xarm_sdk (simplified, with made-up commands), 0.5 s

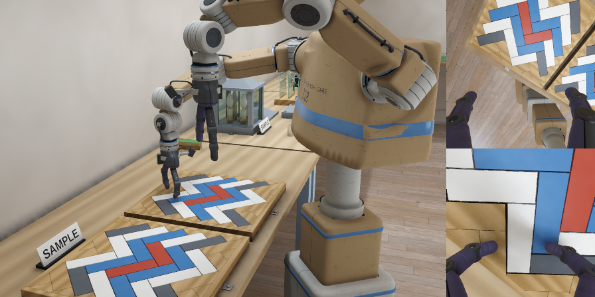R 465 -275 43, 0 0 -100, -17 99 0, 64, tips 0 -39 133, 0 41 137. L 443 167 329, 0 0 -100, 0 -100 0, 126, tips 0 75 146, 0 -74 147. Base. Camera 665 1171 638, -24 -92 -30, -97 25 -1
right.set_servo_cartesian([465.1, -275.2, 43.0, 180.0, 0.0, -170.2])
right.set_gripper_position(431)
right.move_thumb(0.0, -39.1, 133.3)
right.move_index(0.0, 41.5, 137.2)
left.set_servo_cartesian([442.8, 166.7, 329.3, -180.0, 0.2, 0.0])
left.set_gripper_position(850)
left.move_thumb(0.0, 74.6, 146.0)
left.move_index(0.0, -74.0, 146.6)
base.move(0.0, 0.0, 0.0)

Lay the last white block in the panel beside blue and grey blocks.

right.set_servo_cartesian([422.0, -275.8, 118.1, 180.1, 0.0, -170.2])
right.set_gripper_position(374)
right.move_thumb(0.0, -36.0, 135.0)
right.move_index(0.0, 36.2, 135.5)
left.set_servo_cartesian([441.6, 166.8, 330.2, -179.9, 0.0, 0.0])
